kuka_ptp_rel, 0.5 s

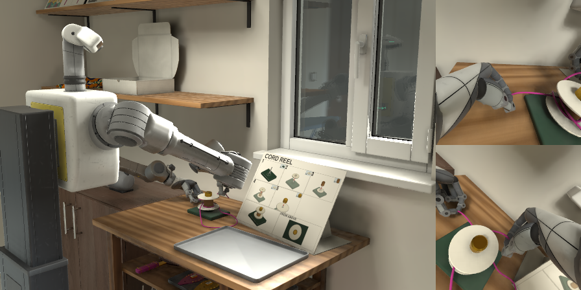R joints 59 23 -70 86 29 -67 67, 712 32 83, 1 1 -100, 97 23 1, 0, tips 19 45 123, 20 55 123, 7 48 67, -11 47 60. L joints 39 49 -60 68 -81 14 -159, 710 194 16, 9 -68 -73, -99 -14 1, 0, tips 19 -45 123, 20 -56 124, 7 -49 68, -11 -47 60. Torso joints 803. Base. Camera -669 -1404 673, 67 72 -19, 73 -68 -1

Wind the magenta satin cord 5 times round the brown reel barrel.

R: PTP_REL {A1 -8.26, A2 11.65, A3 1.11, A4 17.88, A5 -5.36, A6 -6.52, A7 6.25}
L: PTP_REL {A1 -0.09, A2 -0.09, A3 0.14, A4 -0.12, A5 0.17, A6 0.07, A7 -0.29}
